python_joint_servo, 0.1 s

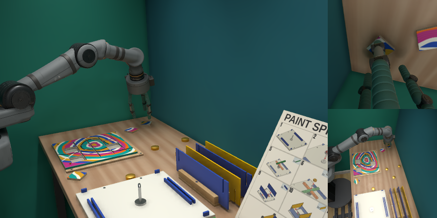R joints -27 13 60 47 -2 68 27, 745 281 60, 20 30 -93, -59 -72 -36, 68. Torso joints 682. Base. Camera 138 -1195 522, 42 87 -27, 89 -45 -5
arm.servo_j([-0.472, 0.229, 1.054, 0.817, -0.032, 1.187, 0.473])
arm.gripper.move(0.068)
torso.move(0.682)
base.move(0.000, 0.000, 0.000)

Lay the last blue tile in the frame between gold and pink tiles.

arm.servo_j([-0.420, 0.169, 1.147, 0.681, 0.002, 1.196, 0.386])
